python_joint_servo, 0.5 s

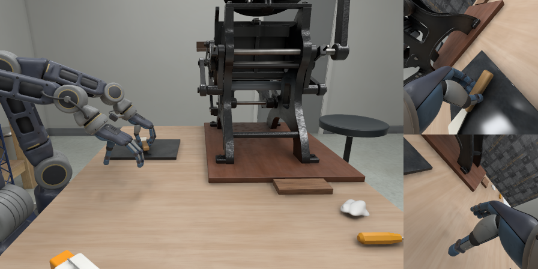R joints 3 -24 17 130 -3 35 20, 508 -40 78, 4 5 -100, 100 -5 3, 81, tips 13 -11 103, 18 89 104, 3 90 105, -10 89 102. L joints 32 -19 8 133 24 31 -33, 519 218 41, 0 0 -100, -99 -13 0, 17, tips 13 -23 105, 17 -53 105, 3 -51 105, -11 -49 102. Torso joints 96. Camera 720 -753 387, 1 95 -31, 100 -1 0
right.servo_j([0.054, -0.427, 0.293, 2.277, -0.044, 0.610, 0.349])
right.gripper.move(0.081)
right.move_thumb(0.013, -0.011, 0.103)
right.move_index(0.018, 0.089, 0.104)
right.move_middle(0.003, 0.090, 0.105)
right.move_ring(-0.010, 0.089, 0.102)
left.servo_j([0.560, -0.323, 0.145, 2.325, 0.425, 0.546, -0.580])
left.gripper.move(0.017)
left.move_thumb(0.013, -0.023, 0.105)
left.move_index(0.017, -0.053, 0.105)
left.move_middle(0.003, -0.051, 0.105)
left.move_ring(-0.011, -0.049, 0.102)
torso.move(0.096)

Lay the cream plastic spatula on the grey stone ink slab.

right.move_thumb(0.013, -0.010, 0.104)
right.move_ring(-0.010, 0.090, 0.102)
left.servo_j([0.547, -0.313, 0.143, 2.355, 0.439, 0.506, -0.592])
left.gripper.move(0.002)
left.move_thumb(0.011, -0.043, 0.098)
left.move_index(0.017, -0.040, 0.102)
left.move_middle(0.003, -0.046, 0.103)
left.move_ring(-0.011, -0.044, 0.101)
